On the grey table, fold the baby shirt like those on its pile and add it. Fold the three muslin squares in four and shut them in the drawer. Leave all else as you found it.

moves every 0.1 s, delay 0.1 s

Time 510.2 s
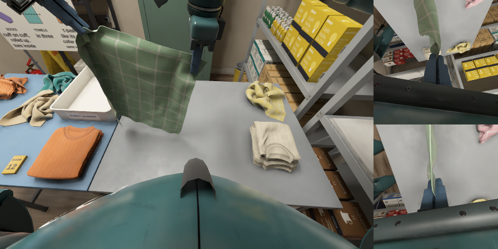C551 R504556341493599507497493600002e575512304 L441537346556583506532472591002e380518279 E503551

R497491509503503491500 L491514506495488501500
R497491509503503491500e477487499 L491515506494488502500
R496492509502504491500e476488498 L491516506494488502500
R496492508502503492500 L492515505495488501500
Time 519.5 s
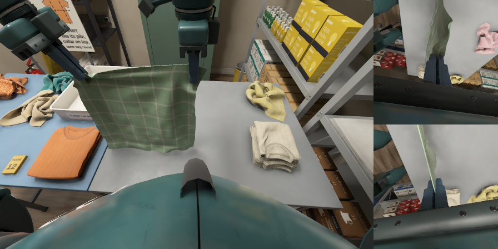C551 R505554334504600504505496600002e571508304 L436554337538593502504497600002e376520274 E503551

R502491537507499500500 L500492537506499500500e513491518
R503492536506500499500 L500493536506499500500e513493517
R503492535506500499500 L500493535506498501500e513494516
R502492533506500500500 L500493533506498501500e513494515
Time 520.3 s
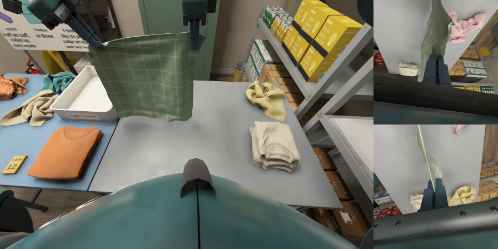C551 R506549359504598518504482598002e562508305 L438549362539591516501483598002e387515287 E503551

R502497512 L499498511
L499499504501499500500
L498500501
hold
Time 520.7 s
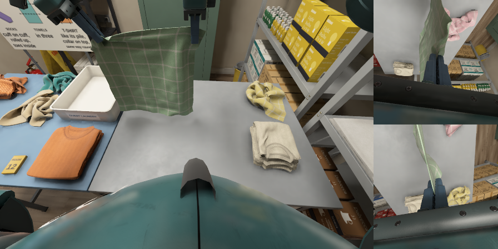C551 R506548363504598520504480598002e561508305 L438548366539590518500480598002e388515288 E503551

hold
hold
R501500500
L498501501
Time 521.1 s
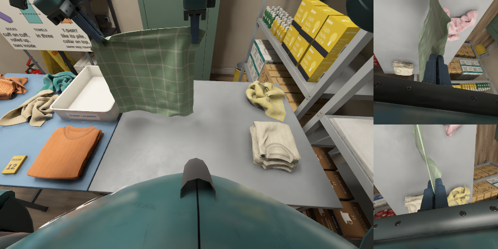C551 R506548363504598520504480598002e561508305 L438548366539590518500480598002e388515288 E503551

R501501501 L498502501
R501502501 L499503500
R501502501 L499503500
R501502500 L498503500
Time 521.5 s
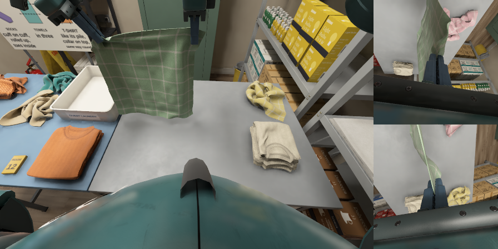C551 R506549363504598520504480598002e561509305 L438549366539590518500480598002e388516288 E503551

R501503499 L498504500
R501504499 L498505499
R501505498 L498506497
R501506496 L498507495
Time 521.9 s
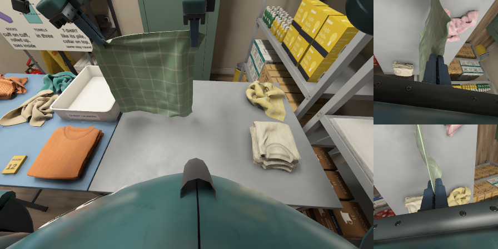C551 R506551362504598520504480598002e562510305 L438551365539590518500480598002e387516288 E503551

R501507494 L498508494499500501500
R502507493499500500500e507499499 L498508493
R502507493 L498507492499500501500
R501506492 L498506492
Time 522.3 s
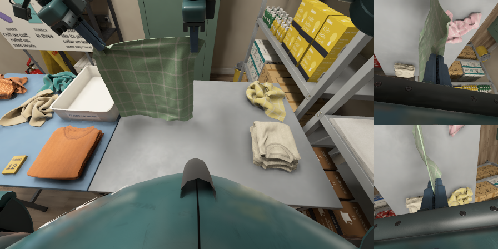C551 R506554359504598519504480598002e564510305 L438554362538591517501481598002e385518286 E503551

R500505491499500500500 L498506491499500501500
R501504491 L498505490
R501503489499500500500 L497504489499500500500
R501503487499500500500 L497504488499500500500
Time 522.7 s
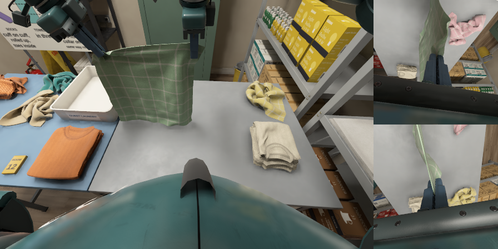C551 R506556355504598518504482598002e566510305 L437556358538591516501482598002e383519283 E503551

R500503486498500500500 L497504487
R500503486 L498503486498500501500
R501503485498501500500 L498503485
R501503485 L498503484498500501500e493500489
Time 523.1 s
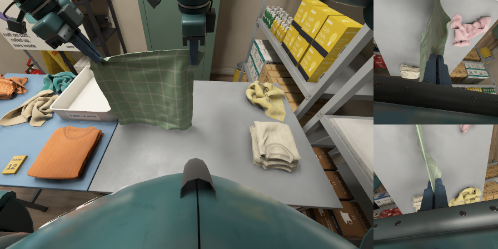C551 R505557349504599516504484599002e569510305 L437558352538591514501484599002e380521280 E503551

R500503484498500500500 L497504484e493500489
R500504484498500500500 L497505484498500501500
R501505483498500500500e506498498 L497505483498500501500
R501506482497500500500e506498498 L497506482497500501500
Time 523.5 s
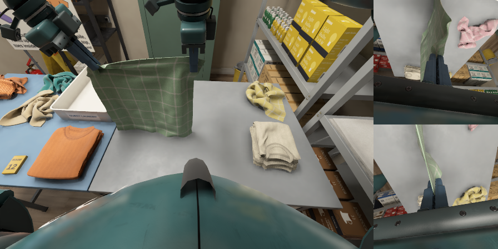C551 R505559343504599514504486599002e571510305 L437559346538592512502487599002e377522275 E503551

R501506481497500500500 L497508481497501501500
R500508480496500500500 L497509480496501501500
R500508480496500500500 L497509480496500501500
R501508482497500500500 L498508481496500501500
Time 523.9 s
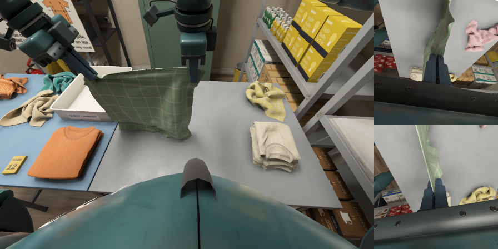C551 R504563333504600509504491600002e573511304 L436563336538592507502492600002e374524271 E503551

R501506484497500500500 L498507484
R501505487497500500500 L497506488498500501500
L497503493498501500500
R501501498 L498501497
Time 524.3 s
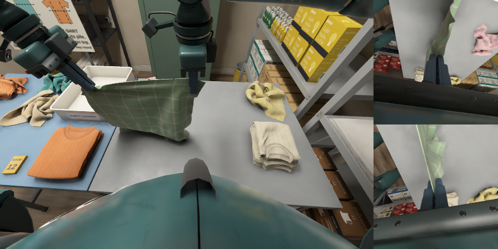C551 R504565328504600506504494600002e574512305 L436565331538592504503494600002e373526268 E503551

R501500500
hold
hold
hold
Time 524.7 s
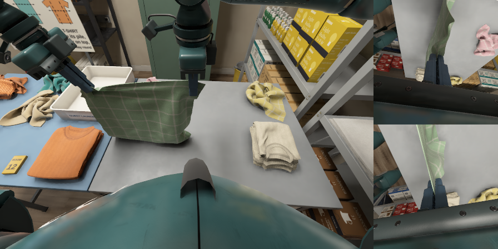C551 R504565328504600505504495600002e574512305 L436565331539592503504495600002e373526268 E503551

hold
hold
hold
hold
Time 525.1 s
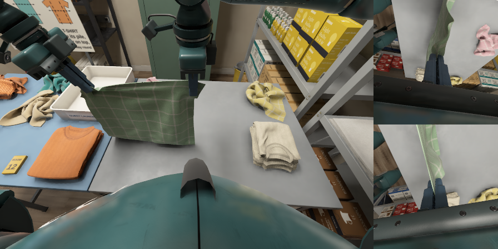C551 R504565328504600505504495600002e574512305 L436565331538592503504495600002e373526268 E503551

hold
hold
R501503495499501500500 L498504495499500502500
R501506489497501501500 L498507489498500502500
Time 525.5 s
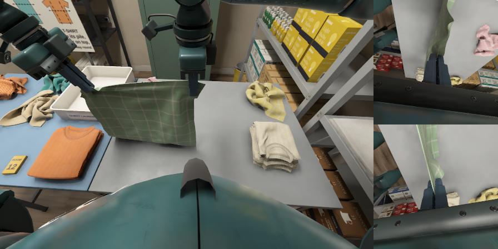C551 R504566327504600505504495600002e574512305 L436566330538592503504496600002e372526268 E503551

R501509485496500501500 L498510485497500502500
R500511483496500501500e504503500 L498512483496500502500
R500512481496500501500 L497513481495501502500
R500512479495500501500 L497514479495501502500
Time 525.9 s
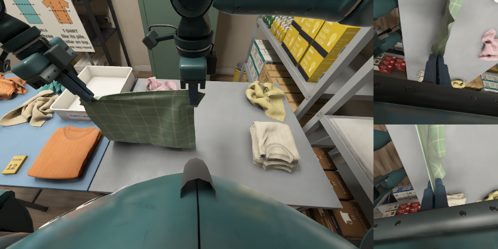C551 R504570321502600500505500600002e576514305 L436569324537593499504500600002e371528265 E503551

R500514478495500501500 L497514478495501502500
R500514479495500502500 L497515478495501502500
R501514480495500502500 L497514479495501502500
R501513481495500501500 L498514481495501502500
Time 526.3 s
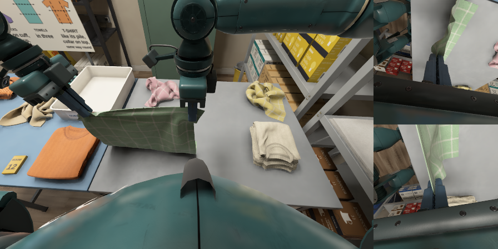C551 R504575312500600494504506600002e578518306 L436575315535593492506507600002e369531261 E503551

R500514481495500500500 L498514482495501502500
R500514482495500500500 L497514482495501501500
R501514482495500500500e502506501 L497515482495501501500
R501515482495500500500e502506501 L497516481495501501500
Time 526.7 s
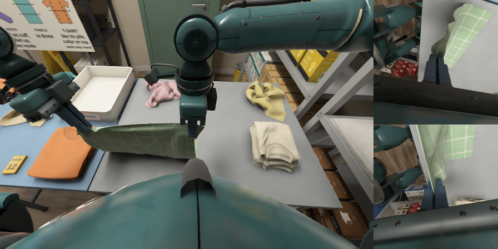C551 R503581304500599487504513599002e578521306 L436581307534593485507513599002e368534258 E503551

R500515482495500500500 L497515482495500501500
R500515482495500500500 L497515483495500501500
R500513484496500500500 L497514484496501501500
R501512486496500501500 L498513486496501501500
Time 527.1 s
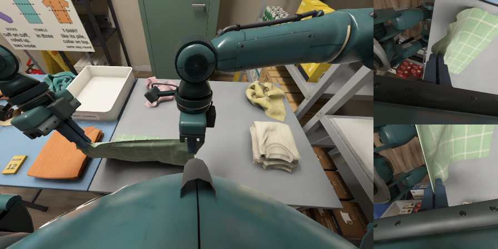C551 R503588297499598480504520598002e578525307 L435588300534592479507520598002e367536254 E503551

R501510488496500500500 L498511488497501502500
R501508491497500500500 L498508491498501502500
R501505494 L497505494498500501500
hold
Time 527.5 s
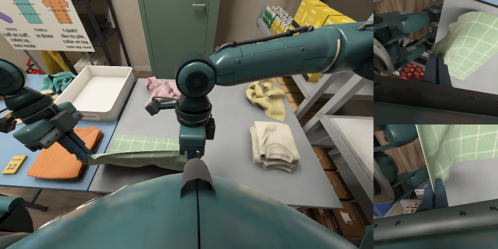C551 R503592292499597476504524597002e578527308 L435592295533591475508523597002e367537252 E503551

hold
hold
hold
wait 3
R501504501499500500500 L499504502499501501500
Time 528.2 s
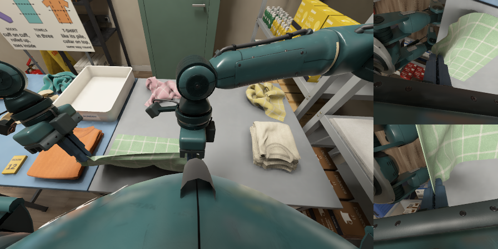C551 R503592292499597476504524597002e578528308 L435592295534591475508524597002e367537252 E503551

R501508502498500501500 L499509504498501501500
R501511503497500502500 L499512506497501501500
R502513503497500502500 L499513507497501501500e504494513
R502513503496500502500 L499513508497500501500
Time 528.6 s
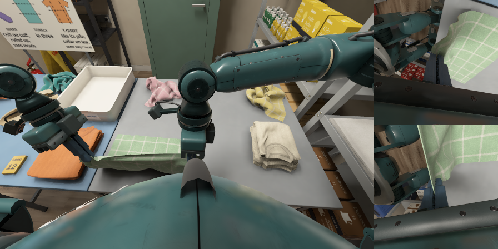C551 R503596292497596473504527596002e579532308 L435596297533590471509527596002e368536257 E503551

R502512505496500502500 L500512510496500501500
R502511509496500502500 L500511512495501501500
R502509513495500502500 L500510517496501501500
R503508519494500501500 L500509521495501501500
